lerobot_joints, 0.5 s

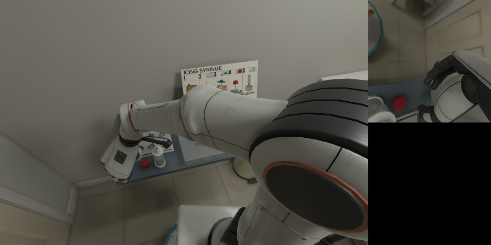R joints -49 2 125 17 53 -146, 320 379 96, 44 13 -89, -82 46 -34, 50, tips 21 31 176, 34 102 178, 9 102 178, -14 57 94, -30 56 85. Torso joints 496. Base. Head 2 50. Camera 18 161 719, 65 2 -76, 3 -100 0
{"j1.pos": -48.6, "j2.pos": 2.0, "j3.pos": 125.4, "j4.pos": 17.0, "j5.pos": 52.6, "j6.pos": -146.1, "grip.pos": 37, "thumb_x.pos": 21.4, "thumb_y.pos": 30.5, "thumb_z.pos": 176.4, "index_x.pos": 33.8, "index_y.pos": 101.9, "index_z.pos": 177.7, "middle_x.pos": 8.6, "middle_y.pos": 101.7, "middle_z.pos": 177.7, "ring_x.pos": -14.0, "ring_y.pos": 56.8, "ring_z.pos": 94.3, "little_x.pos": -30.2, "little_y.pos": 56.0, "little_z.pos": 84.7, "t1.pos": 496.3, "forward.pos": 0.0, "left.pos": 0.0, "turn_left.pos": 0.0, "pan.pos": 1.7, "tilt.pos": 49.5}

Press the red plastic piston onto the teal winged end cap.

{"j1.pos": -49.3, "j2.pos": 4.7, "j3.pos": 125.3, "j4.pos": 16.7, "j5.pos": 51.3, "j6.pos": -150.1, "grip.pos": 36, "thumb_x.pos": 21.5, "thumb_y.pos": 30.2, "thumb_z.pos": 176.5, "index_x.pos": 34.1, "index_y.pos": 101.0, "index_z.pos": 177.7, "middle_x.pos": 8.6, "middle_y.pos": 101.2, "middle_z.pos": 177.8, "ring_x.pos": -14.1, "ring_y.pos": 57.2, "ring_z.pos": 93.8, "little_x.pos": -30.6, "little_y.pos": 55.9, "little_z.pos": 84.3, "t1.pos": 496.3, "forward.pos": 0.0, "left.pos": 0.0, "turn_left.pos": 0.0, "pan.pos": 1.6, "tilt.pos": 49.5}
